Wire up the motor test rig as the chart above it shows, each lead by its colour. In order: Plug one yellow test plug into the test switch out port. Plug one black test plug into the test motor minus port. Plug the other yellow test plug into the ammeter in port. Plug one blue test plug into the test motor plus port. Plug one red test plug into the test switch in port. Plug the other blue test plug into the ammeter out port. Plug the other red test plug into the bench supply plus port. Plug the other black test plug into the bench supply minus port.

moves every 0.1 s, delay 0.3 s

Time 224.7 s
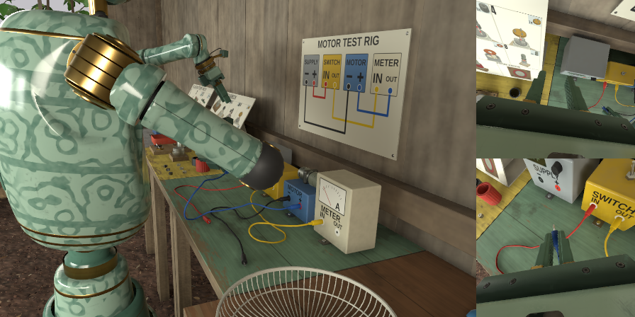C516 R496586510529569566591500459010e511553408 L490541578548586518536500407034e397510591

R531500451500513499500
R529500450500513499500
R528500449500513500500
R527500449500512500500
R526500448500512500500
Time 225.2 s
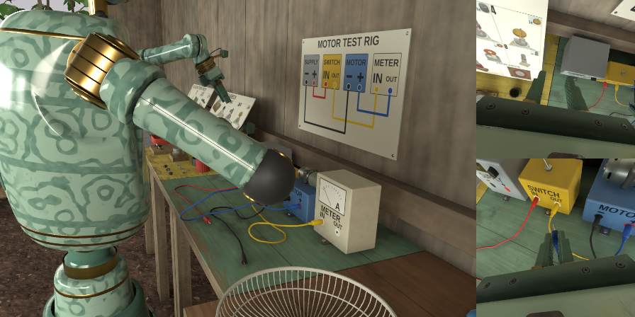C516 R511586488542569559581500442010e512551389 L490541578548586518536500407034e397510591

R525500447499513500500
R523500447499513500500
R523500447500513499500
R522500447500513499500
R522500448500513500500
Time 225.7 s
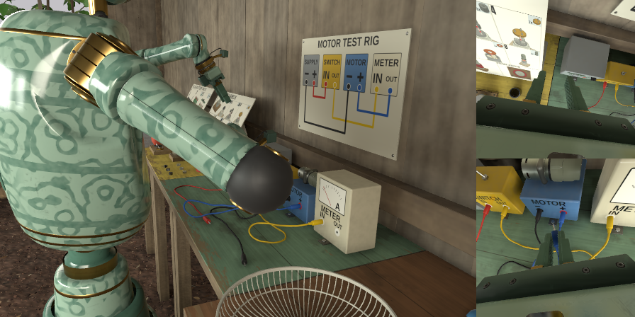C516 R526587458555569547564500424010e506543361 L490541578548586518536500407034e397510591

R522502451500513500500
R521506458500512500500
R518514471499510500500
R516520485499508500500
R515522497500506500500
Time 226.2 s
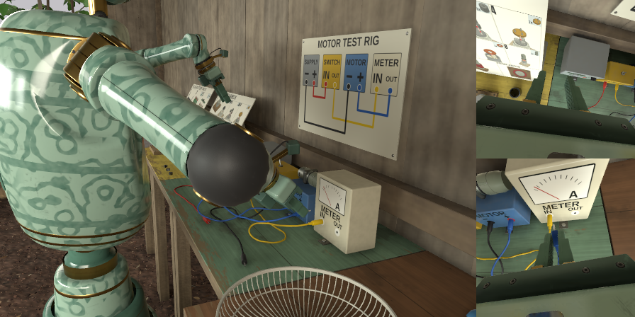C516 R538588433564569533545501411010e496533344 L490541578548586519536500407034e397510591

R514518502
R508510502
R502503501500501500500
hold
hold
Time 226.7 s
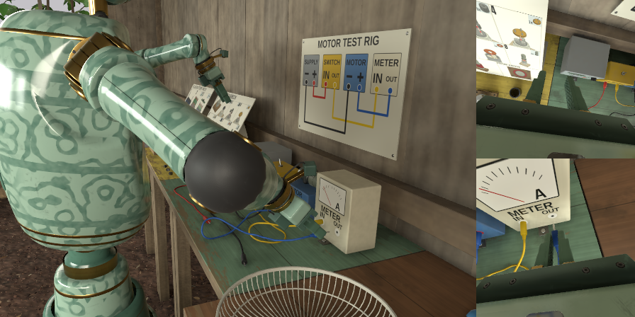C516 R545597430567569527537500407010e497536346 L490541578548586519536500407034e397510591

hold
R504499501499499502500
R507499502498499504500
R509499503
R509499503
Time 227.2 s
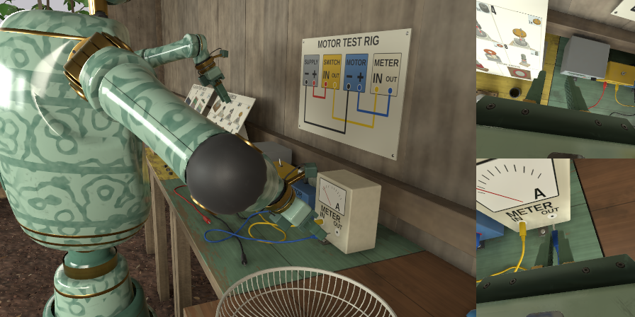C516 R546597430566570527537500407010e498537347 L490541578548586519536500407034e397510591

R508499503
R506499503
R505499502
R505499502500500500500
hold
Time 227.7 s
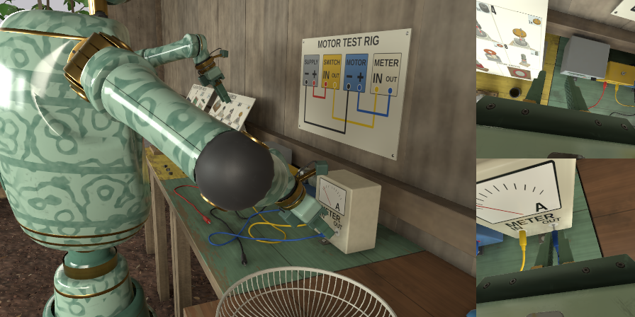C516 R550597432564572526537500407010e500537349 L490541578548586519536500407034e397510591

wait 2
R501499500
R502499500
R504499501
R507499503
R510499504
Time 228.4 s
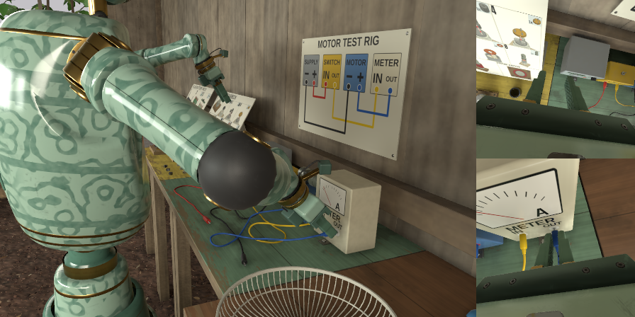C516 R551597432564573526537500407010e500537350 L490541578548586519536500407034e397510591

R512499504
hold
hold
R504498501
R502499500
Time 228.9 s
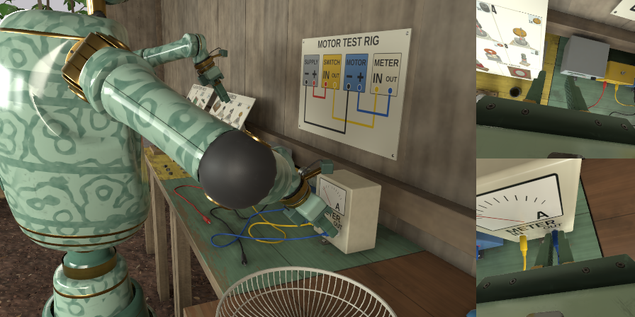C516 R552597433563573526537500407010e501537351 L489541578548586519536500407034e397510591

R500499500
R498498499
hold
hold
hold
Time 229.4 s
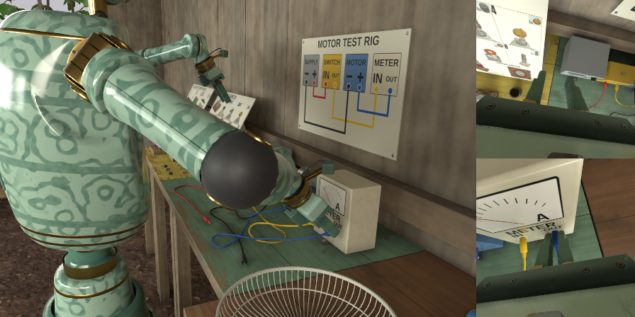C516 R552597433564573526537500407010e501537350 L490541578548586519536500407034e397510591

R499498500500500500524 L500506487500506499500
R500498500 L502513473500512499500
L502517464500517500500
R499498499 L503518461500519500500
R495490498 L503519460500519499500
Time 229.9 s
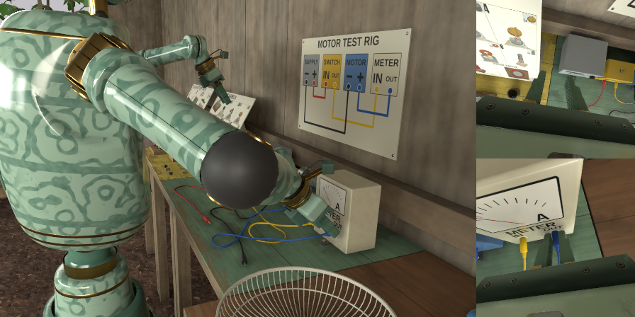C516 R552597433564573526537500407034e501537350 L490544573550585515529500404034e398511591

R490479496 L502519459499519499500
R486467493500500501500 L501519459499520500500
R485459492499500502500 L500519459500520500500
R492454491498500504500 L500519460500519499500
R499452490498501506500 L499519459499519499500e514508499
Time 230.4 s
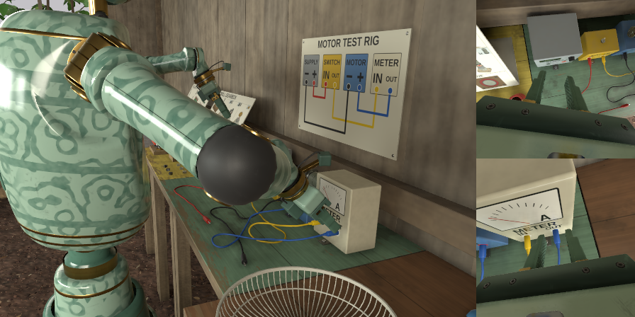C516 R549589431563573526538500407034e499533347 L492554552552585497494500400034e403515591

R504450489498501507500 L497519458499519500500
R506450489497500508500 L495518457500519500500
R507452489497500508500 L493518457500519499500
R507453490497501507500 L492519457499519499500
R506460492498501506500 L490519457499519500500
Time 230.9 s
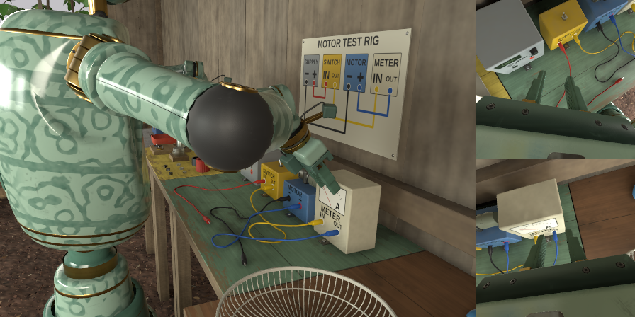C516 R548564426556580523537500407034e499521343 L492564530548585479460500408034e412521590

R504468494498500505500 L489519457500519500500
R502482496 L488519456500519499500
R501493498 L487519455499519499500
L485518455499520500500
L485518455499520500500
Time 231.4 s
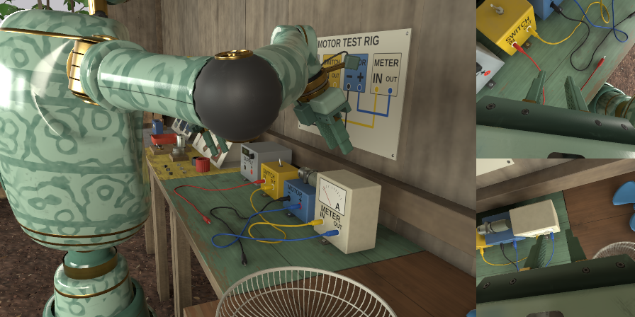C516 R551546422549585519537500407034e500515344 L488574510540585465434501425034e421528587

L485519456499519500500
L485519457500518500500
L487516462500516499500
L489513468499514499500
L493507482499508500500
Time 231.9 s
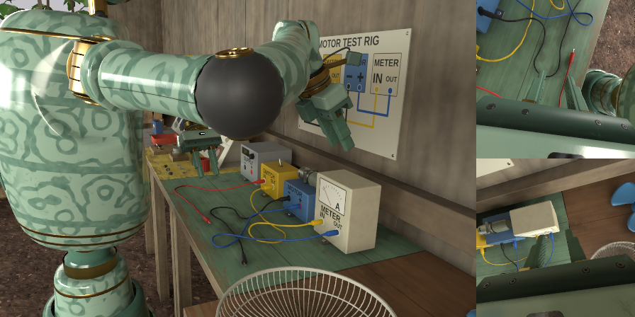C516 R551546422549585519537500407034e501514344 L481584486526584453412500452034e434539578

L497502494
hold
hold
L502509495500501500500
L505519489
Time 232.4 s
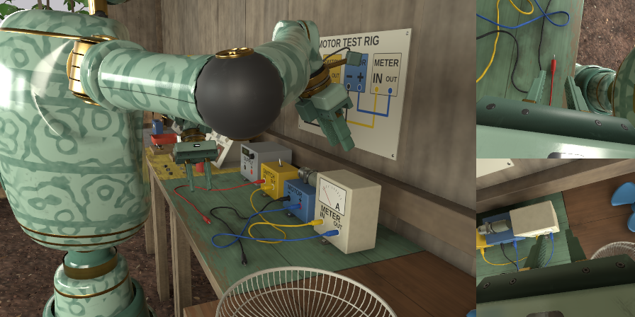C516 R551546422549585519537500407034e501514344 L477589475518584449406500467034e442546570

L507524486
L507524486
L505521488
L503517492
L502514494
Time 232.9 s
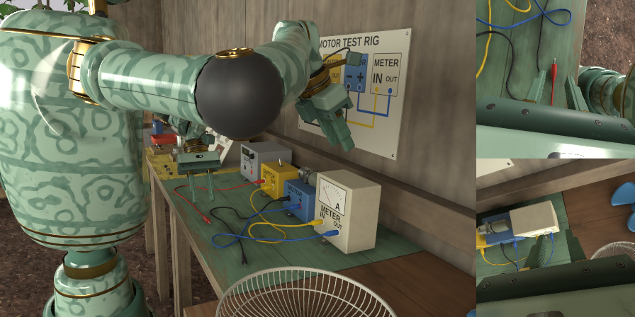C516 R551546422549585519536500407034e501514344 L480598470517584449405500468034e444552565

L502512495
L501507497
L500502499
hold
L499500500500501500500
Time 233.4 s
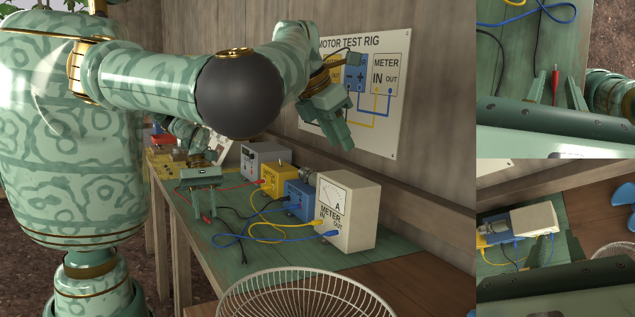C516 R551546422549585519537500407034e501514344 L481605467517584449405500468034e444555561

L500500500500501500466
hold
hold
hold
hold
hold
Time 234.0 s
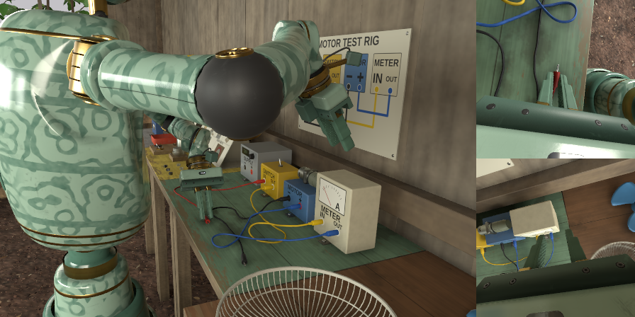C516 R551546422549585519537500407034e501514344 L481606467517584449405500469010e444556561

L500487500500497500500
L500474501500494500500
L501464505500490500500
L502462510501487500500e505486507
L504471518502485501500
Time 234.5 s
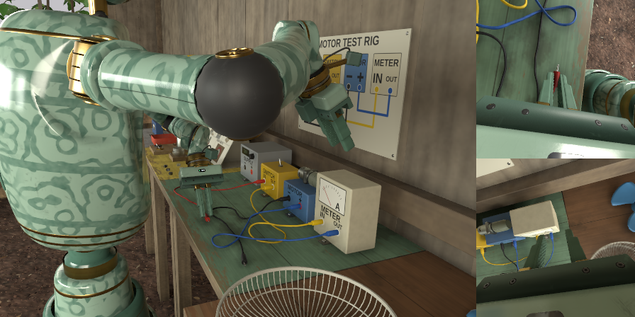C516 R551546422549585519537500407034e501514344 L481602467518584449406500466010e444555561

L506482525502483502500
L507491530502482503500
L507496533502482503500
L507500533502481502500
L507500533502481502500
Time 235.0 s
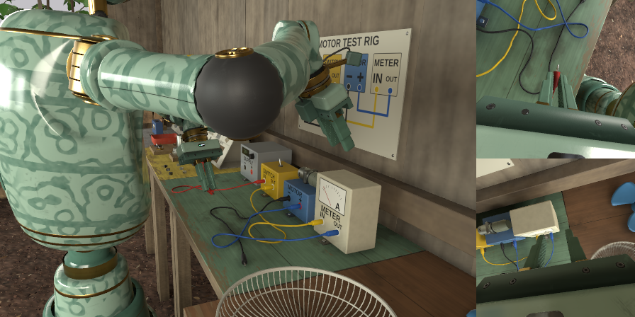C516 R551546422549585519537500407034e501514344 L483588475530585457418500443010e445548566

L507500534503481502500
L507500534502482501500
L507501534502482501500
L506501534501481500500
L507500534501481500500
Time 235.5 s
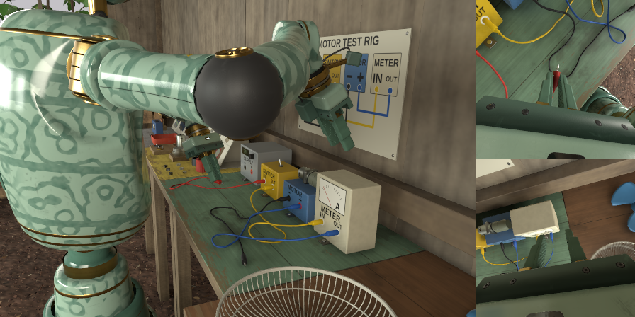C516 R551546422549585519537500407034e501514344 L487587495539588473445499417010e436543575

L507499533501481499500
L507499533501481499500
L506500533500481498500
L506500533500482497500
L506500532500482497500
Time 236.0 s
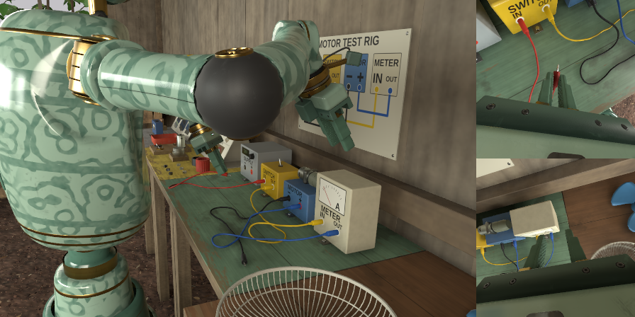C516 R551546422549585519537500407034e501514344 L491587513546588489476501403010e428540580

L506499532500481497500
L506500532500481497500
L507502532500481497500
L508506530500482497500
L509514525500484498500
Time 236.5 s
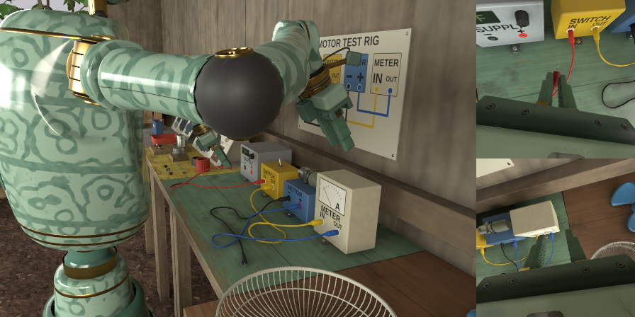C516 R551546422549585519537500407034e501514344 L494587530551586505510500400010e421538584

L511521518500487499500
L513521511500492499500
L513517506501496499500
L507509503501498500500
L502503500500499500500
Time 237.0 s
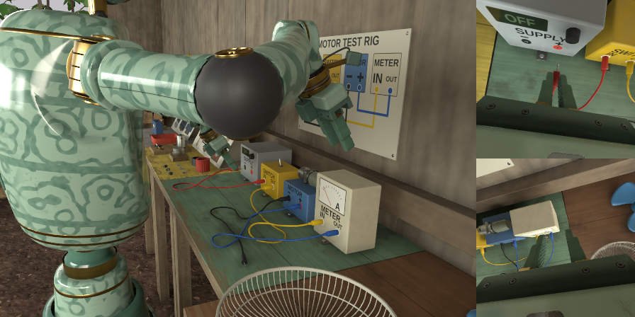C516 R551546422549585519536500407034e501514344 L499595542551584518535499406010e420541582

hold
hold
L505498503501499498500
L510498505501497497500
L511498505
L509498503
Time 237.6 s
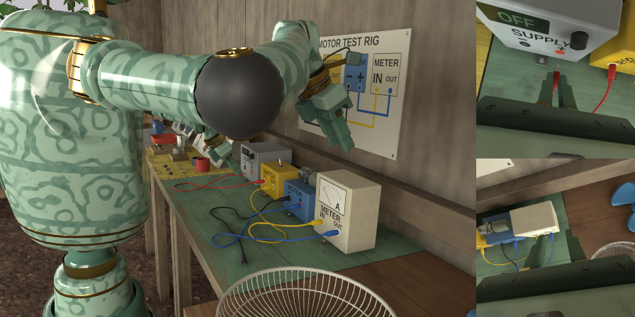C516 R551546422549585519537500407034e501514344 L501598543551584520537500407010e422543581

L508499503
L507500502500500499500
L505500502
L505499502
hold
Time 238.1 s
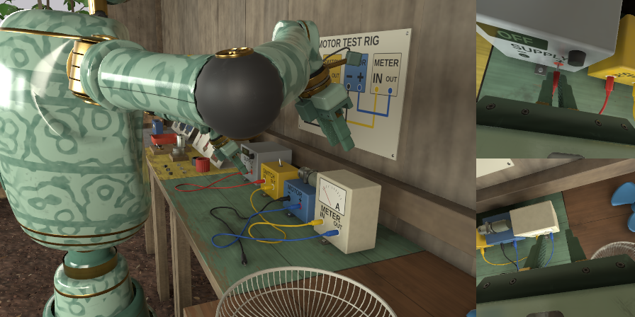C516 R551546422549585519537500407034e501514344 L506597545552582522539500408010e424543580

hold
hold
L504499502
L508499503
L510499504
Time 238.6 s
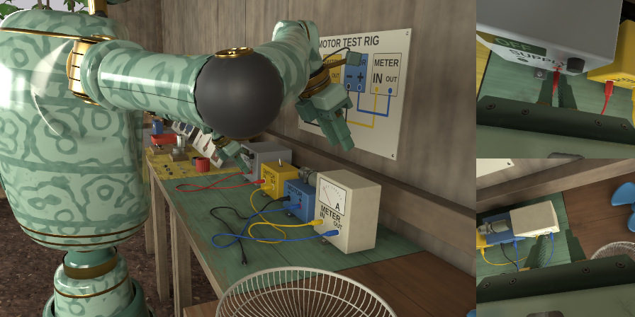C516 R551546422549585519537500407034e501514344 L508597546552582522539499408010e425543580

R501500501500500501500 L511499505
hold
hold
L504499502
L502499501
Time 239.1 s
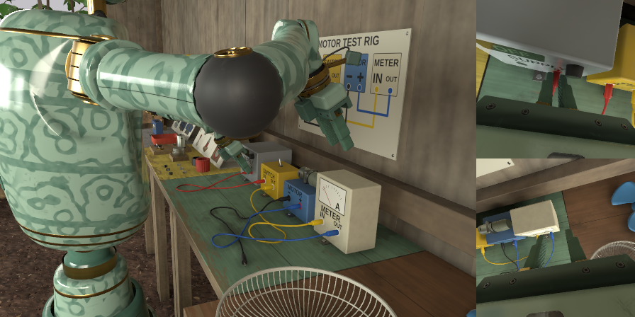C516 R551546422548586519537500407034e501514344 L509597546552583521539499408010e426543580

L500499500
L499499500
L498499500
hold
hold
L500499500501500500524
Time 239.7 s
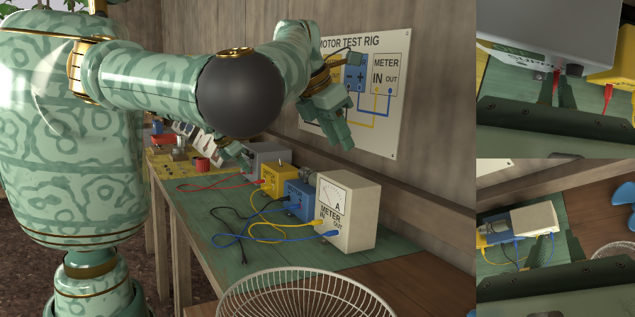C516 R551546422548586519536500407034e501514344 L509597546553582522539499408010e425543580

hold
hold
L499498500
L494488498500501500500
L488477494500503500500
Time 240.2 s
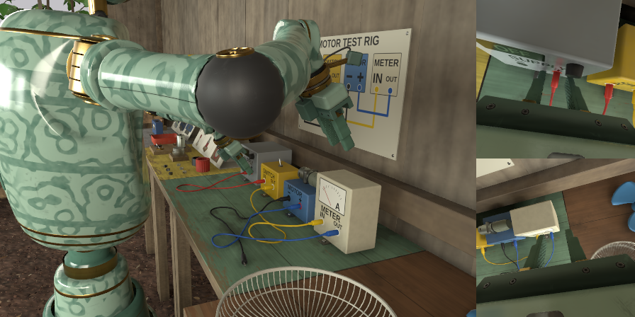C516 R551546422548586519537500407034e501514344 L509597546553582522539500408034e425543580

L484469484500507499500
L484469472500511498500
L490480461501514496500
L497493454500517495500
L501500450500519494500
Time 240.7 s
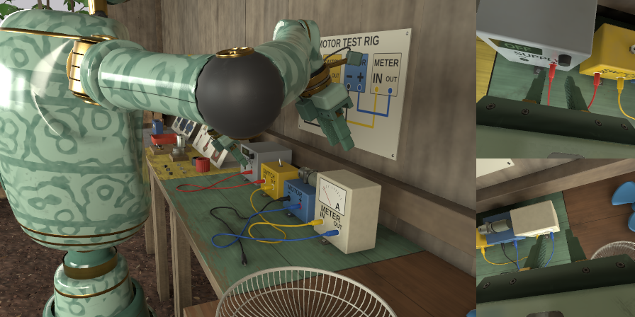C516 R551546422548586519537500407034e501514344 L504587541555581519532499405034e423540582

L501500449499519494500
L500501448499519494500
L500501449499519494500
L500501449500519494500
L500501449500519495500
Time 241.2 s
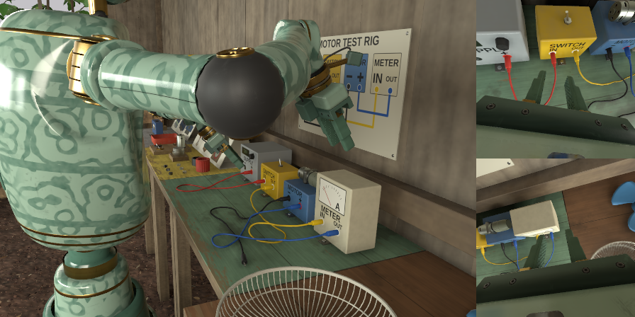C516 R551546422548586519536500407034e501514344 L504584517566575500502498400034e428544579

L499502448500520497500
L498502448501520498500
L498502449501520498500
L498502450501520499500
L497503451502520501500
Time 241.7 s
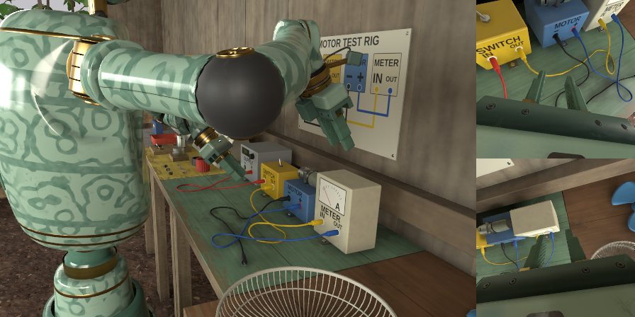C516 R551546422548586519536500407034e501514344 L504585490567570477467500406034e438550570

L497502452503520502500
L497503452503519503500
L497503453504519503500e529493469
L496503454504519504500
L496503455504519504500
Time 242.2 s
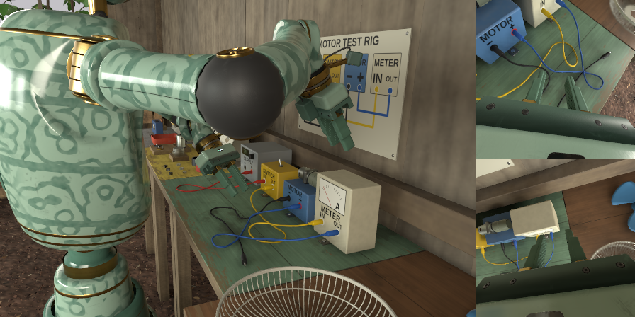C516 R551546422548586519536500407034e501514344 L503587464555572457436503423034e452550558

L497503455504519504500
L497503456504519504500
L497502460504517504500e518489463
Re499496499 L497502466503514503500
L498500480502508502500
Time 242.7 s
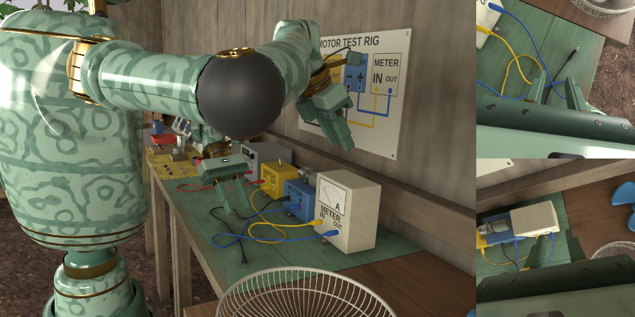C516 R551546422548586519536500407034e501514344 L502589436531579447412502453034e470543536

L499499493
R499500500 L499500500500501500500
L500500501
hold
L500501499
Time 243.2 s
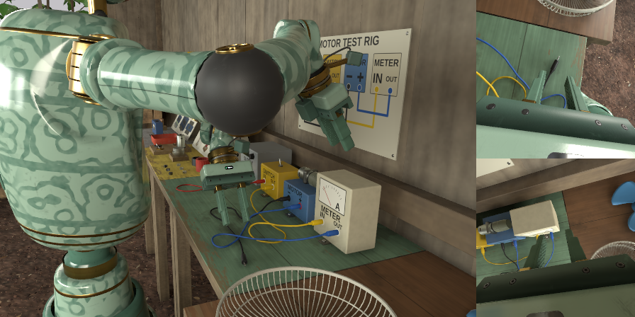C516 R551546422548586519536500407034e501513344 L501590427521582446406500465034e473540527

L503508495
L505517489499499500500
L507522484
L507523484
L505519487
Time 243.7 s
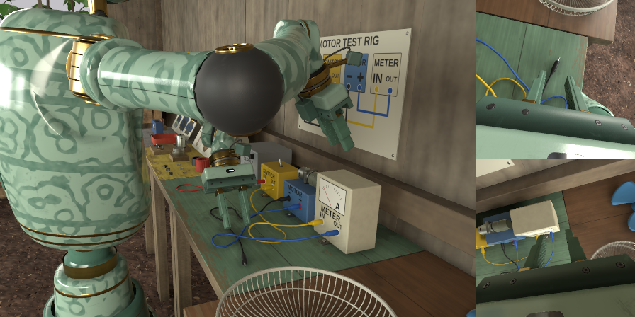C516 R551546422548586519536500407034e501513344 L502592426521581446406500465034e473541526

L503515491
L503513493
L502513494
L501508496
hold
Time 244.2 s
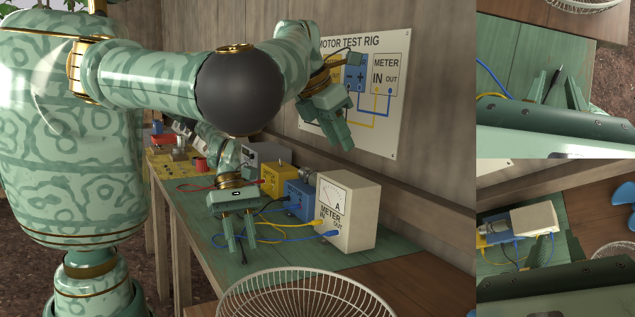C516 R551546422548586519536500407034e501513344 L505603419521581445406500465034e471547517

hold
L499499500500499500466
hold
hold
hold
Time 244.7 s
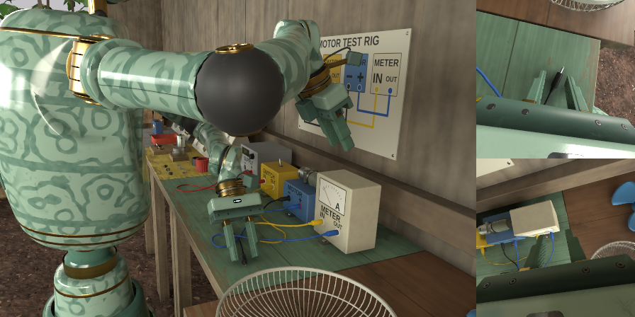C516 R551546422548586519537500407034e501513344 L506605418521581445407500464032e470549515

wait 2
L493489498
L484479495
L470478492500500500500
L459482492
L460482510500499500500
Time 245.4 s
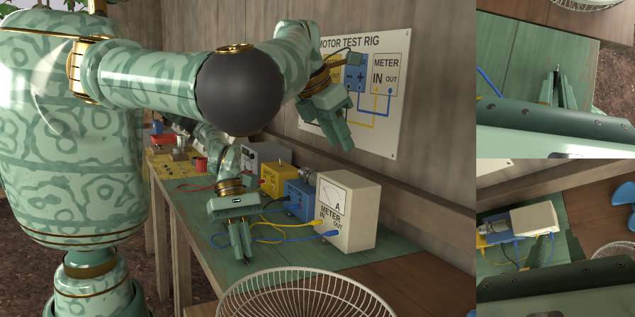C516 R551546422548586519537500407034e501513344 L505604417521581445407500464010e471548515

L471480533500497500500e498498535
L485480549500495501500e496495547
L498483554500492501500e494491550
L510487555500489501500e491489549
L519490554501487501500e487490545
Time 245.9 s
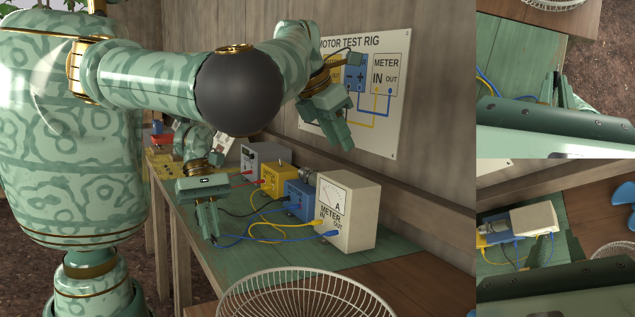C516 R551546421548586519537500407034e501513344 L488593421523581446408501462010e471546523

L525492554501485500500e485490542
L526494555500484500500e483490540
L524496555500483500500e480492538
L520496556501482500500e477493536
L514497558501481500500
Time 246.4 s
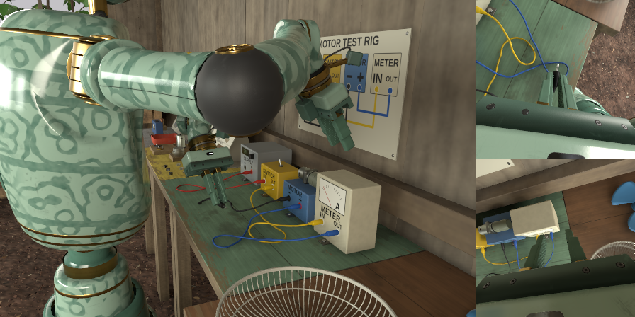C516 R551546422548586519537500407034e501513344 L493586449533581451417500444010e465542547

L509499559500480500500
L504500558500480500500
L499501558500480500500
L495502557500479501500
L493502556500479501500
